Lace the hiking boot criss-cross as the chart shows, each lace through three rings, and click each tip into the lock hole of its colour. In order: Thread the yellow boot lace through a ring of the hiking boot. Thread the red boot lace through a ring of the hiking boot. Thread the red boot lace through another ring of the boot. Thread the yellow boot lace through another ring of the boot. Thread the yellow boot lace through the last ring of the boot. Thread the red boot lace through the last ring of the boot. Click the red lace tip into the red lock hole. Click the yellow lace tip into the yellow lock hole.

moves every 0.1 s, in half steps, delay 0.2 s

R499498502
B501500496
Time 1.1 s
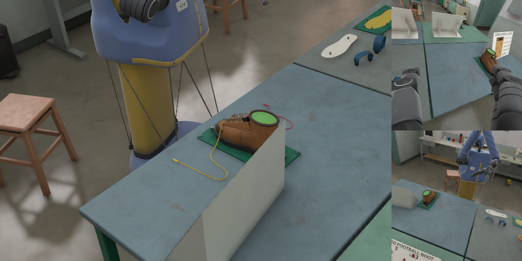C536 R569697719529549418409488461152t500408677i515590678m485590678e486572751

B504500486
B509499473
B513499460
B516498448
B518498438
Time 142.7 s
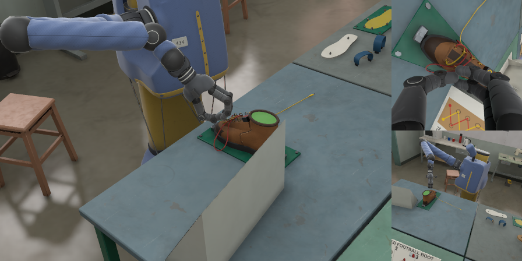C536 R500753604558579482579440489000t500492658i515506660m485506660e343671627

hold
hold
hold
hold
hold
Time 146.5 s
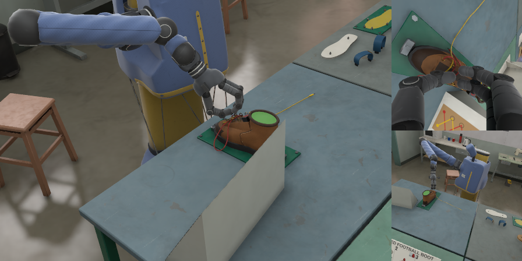C536 R510752611558580482579440489004t500486659i515512660m485512660e355664624

R506504501
hold
hold
hold
R502498501
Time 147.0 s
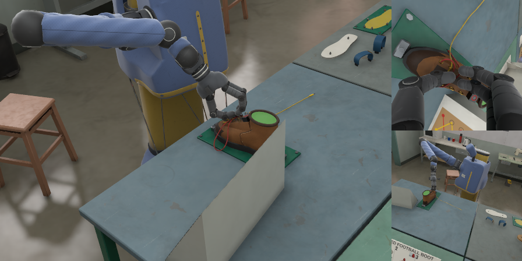C536 R512754610558579482579440489004t500486658i515512660m485512660e357665623

R504500501
R506502501
R504504501
R504502501
R500498502
hold
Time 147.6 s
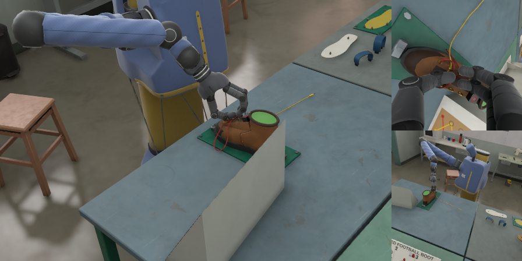C536 R513755610558579482579440489004t500486658i515512660m485512660e358665622

hold
Rt500499501
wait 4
R503500503501500498500t500499501
R505502503
R504502501500498500500
R500498502500500500500
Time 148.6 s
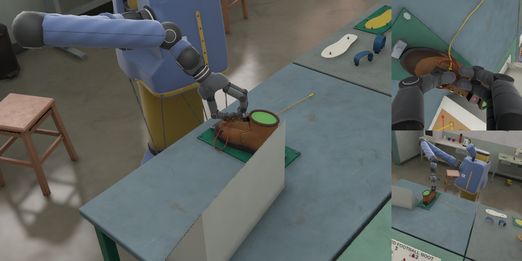C536 R513755610559579482579439488003t500487658i515513660m485512660e357666622

Rt500498502
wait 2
Rt500498502
hold
Rt500501501i500497500m500498500
Rt500504501i500495500m500495500
Rt500504500i500495500
Rt500504500i500495500m500495500
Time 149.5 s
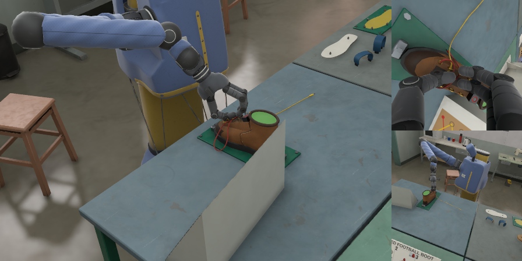C536 R513755610558579482579439488002t500487658i515511660m485512660e357666622

Rt500504500i500495500m500495500
Rt500504500i500495500m500495500
Rt500504500
Rt500501499i500498499m500499499
Rt500504497i500496497m500496498
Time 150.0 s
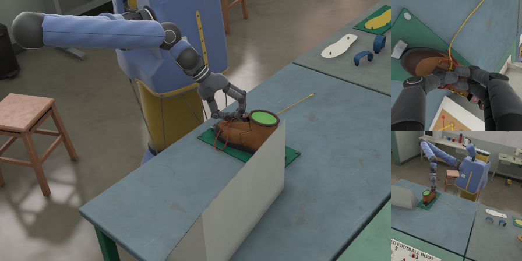C536 R513755610558579482579439488000t500492659i515505661m485505661e357666622

R501494504t500507495i500493495m500494496
R497492505t500508495i500493496m500493496
R495490505
R493488504
R492488502
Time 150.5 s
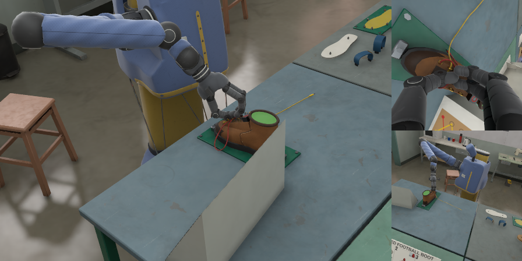C536 R512755610559579482579439488000t500493659i515503660m485504660e356666623

R492490502
R489492499498498500500
R487492497
R484492496
R484492496500500502500
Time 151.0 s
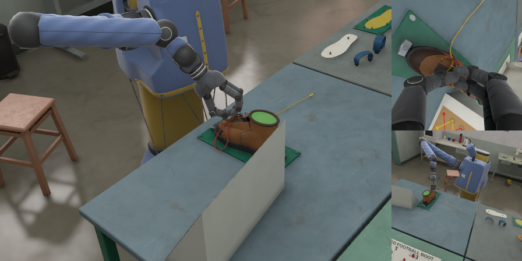C536 R510753610559579482579439489000t500493659i515503660m485504660e353667624

R491494496
hold
R500498502
hold
hold
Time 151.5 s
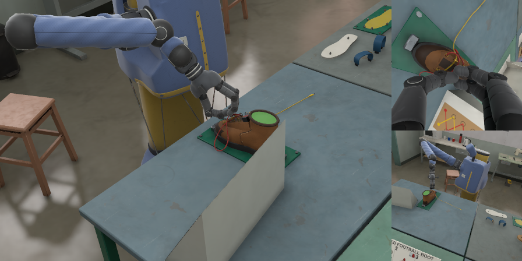C536 R507752608558579483579440489000t500493659i515503660m485504660e351667625

hold
hold
R493498498
R486498493
R484498492e479510507
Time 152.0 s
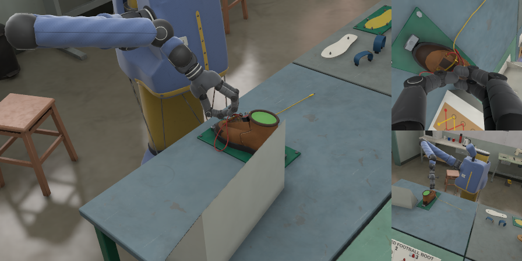C536 R507752608558580482579440489000t500493659i515503660m485504660e350668625

R484498492
R484498492
R484500492
R484500492
R484500492
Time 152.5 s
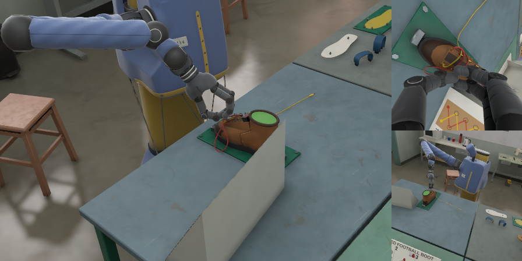C536 R502752605558579482579440489000t500493659i515503660m485504660e345670626

R484498492
R484498494
R491498498
R498498500
hold
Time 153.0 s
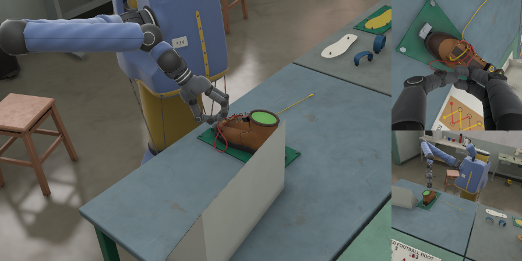C536 R498753603558579483579440489000t500493659i515503660m485504660e341673627

hold
hold
hold
hold
hold
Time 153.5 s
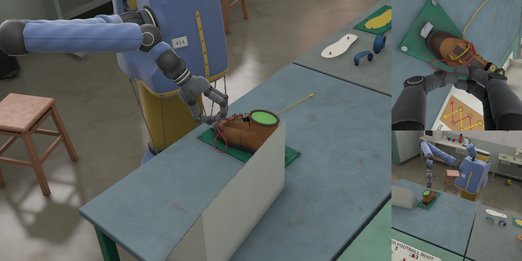C536 R498753602558580483579440489000t500493659i515503660m485504660e341673627

hold
hold
hold
hold
hold
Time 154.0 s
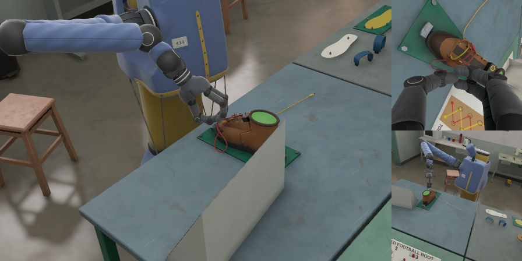C536 R498753602558580482579440489000t500493659i515503660m485504660e341673627

hold
hold
hold
hold
hold
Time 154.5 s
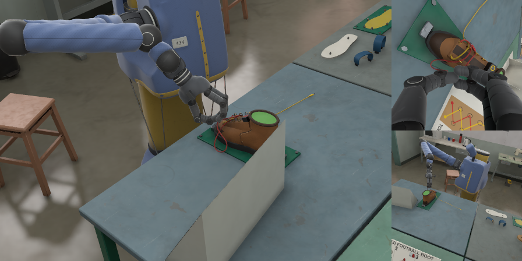C536 R498753602558580482579440489000t500493659i515503660m485504660e341673627

hold
hold
hold
R498496500
R496498499
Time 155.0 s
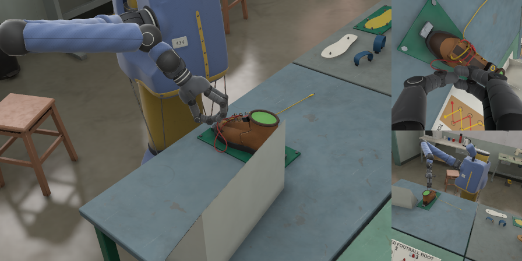C536 R498753602558580482579440489000t500493659i515503660m485504660e341673627

R496498499
R496498499
R496496499500502500500
R494498499
R496498501e491504504
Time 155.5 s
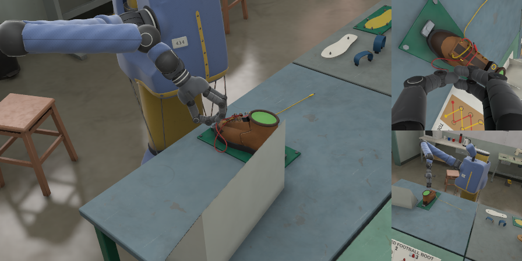C536 R496753602558580482579440489000t500493659i515503660m485504660e340674628

R496498501e491502504
R496496499
R496496499
hold
hold
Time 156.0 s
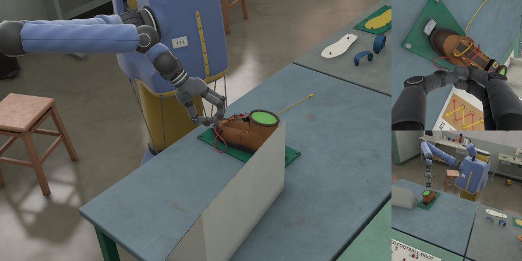C536 R495753601558579482579440488000t500493659i515503660m485504660e338674629

hold
R503496503
R505496505
R508498506
R508498506
hold
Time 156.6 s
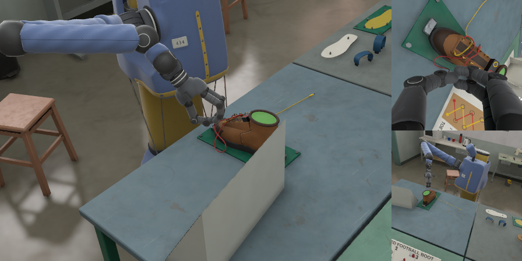C536 R495753601558580482579440488000t500493659i515503660m485504660e339674628

hold
hold
R499496502498498499500
R498496500
R498498500
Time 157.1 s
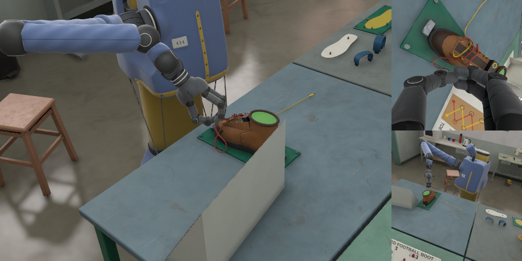C536 R496753601558580482579440488000t500493659i515503660m485504660e340673628

R498498500
hold
hold
hold
R502502501
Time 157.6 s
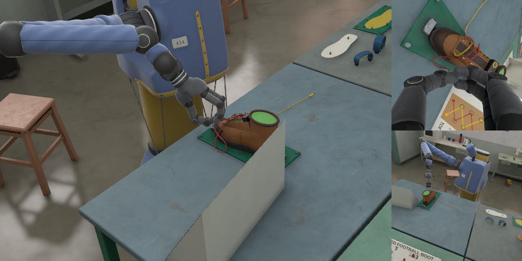C536 R495753601559579482579439490000t500493659i515503660m485504660e338675628

R504508499500500502500
R503512497
R505512497
R505510497500502500500
R505510497
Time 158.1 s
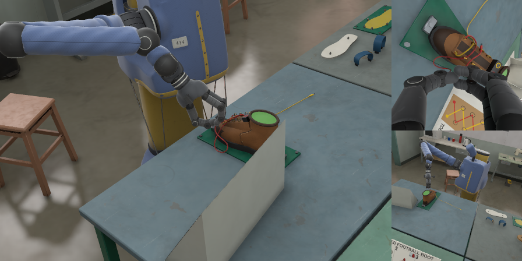C536 R496756600558580482579440489000t500493659i515503660m485504660e340675627

R504510499
R504510499e501504498
R506510499
R506510499
R504506499
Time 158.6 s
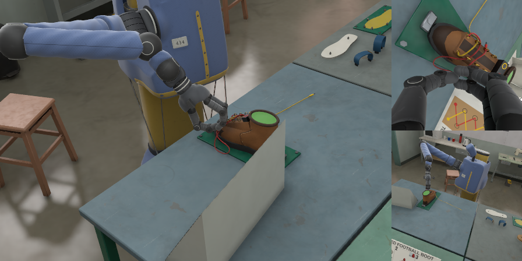C536 R497759599558580482579440489000t500493659i515503660m485504660e342675626

hold
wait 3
Rt500506496i500496497m500495497
Rt500500498i500502499m500501499
Rt500494500i500508500m500507500
Rt500492500i500510500m500509500
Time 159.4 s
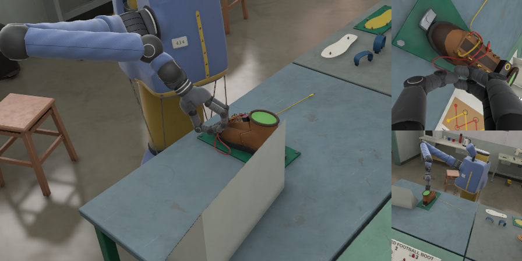C536 R498760598558580482579440489000t500493659i515503660m485504660e342676625

Rt500492501m500510501
Rt500496500m500505500
Rt500499500m500502500
hold
hold
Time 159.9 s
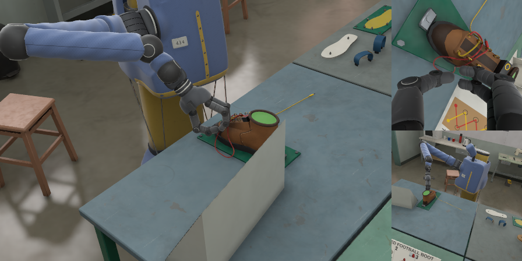C536 R498760598558580482579440489007t500484658i515514660m485514660e342676625

hold
hold
R497492505
R491486506
R485476508
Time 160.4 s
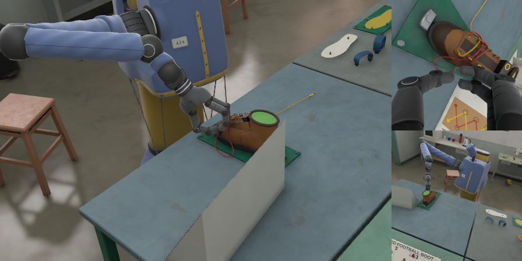C536 R497760598558580482579440489007t500484658i515514660m485514660e342676626

R480468509
R479460514497498503500
R484456518490492509500e492474518
R508468523475482523500e541434506
R533482527459472535500e589418486
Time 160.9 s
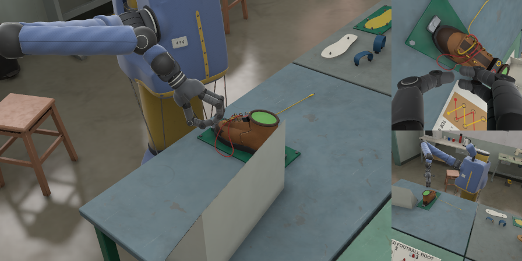C536 R492753600557580481580441491007t500484658i515514660m485514660e337676629

R548492527452468541500e615414480
R546494528452468539500e623410490
R542494527456470540500e628408500
R541494525461470541500e635412506
R541496525465472542500e639418513
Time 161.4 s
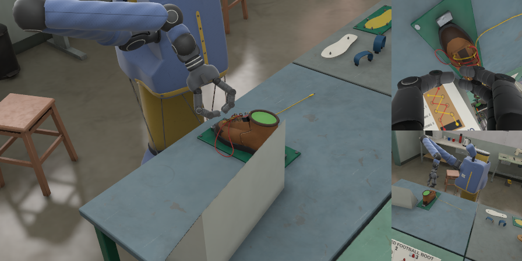C536 R500749606539584462590472532007t500484658i515514660m485514660e360654628

R539498523467474541500e641426521
R539498523469474541500e641434527
R539498523469476541500e642442533
R536498522471476540500e642450541
R536498522471476542500
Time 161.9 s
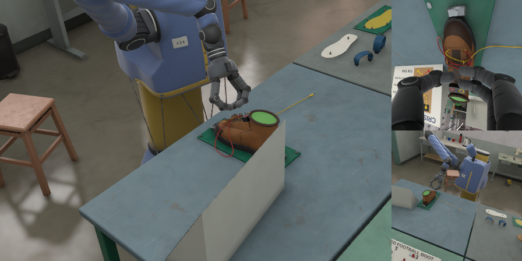C536 R512749612520579442578524558007t500484658i515514660m485514660e405629636

R538498521474478546500
R538500521477480547500
R538502521477480549500
R539502523477480549500e646492565
R536500520478482545500e629498565
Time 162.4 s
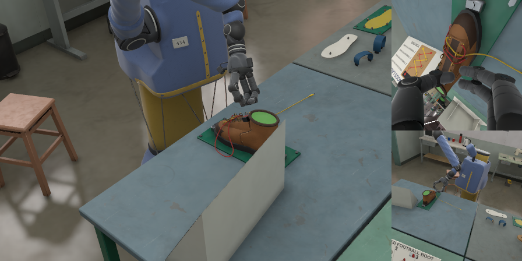C536 R521749617503568426544565562007t500484658i515514660m485514660e444620651

R522498513486488526500e577502539
hold
hold
hold
R502514501503500528500
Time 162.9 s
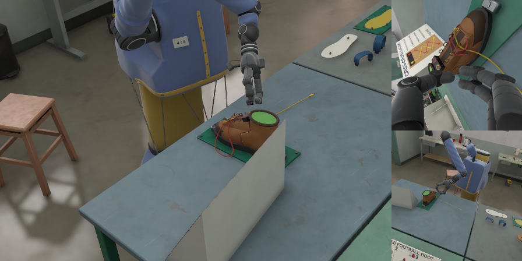C536 R526749619497559420524579557007t500484658i515514660m485514660e461619660

R504530501504498557500e593528527
R506538501506496566500e617532550
R504536499506496568500e623534565
R502534500508498566500e622542571
R500524502507500546500e589536552
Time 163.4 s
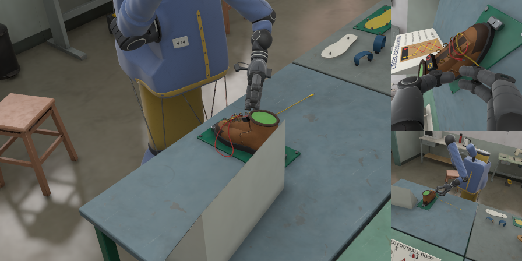C536 R525756618472555421485578560007t500484658i515514660m485514660e484625671

R500508502503500520500e541518523
hold
hold
hold
R486494493506502507500
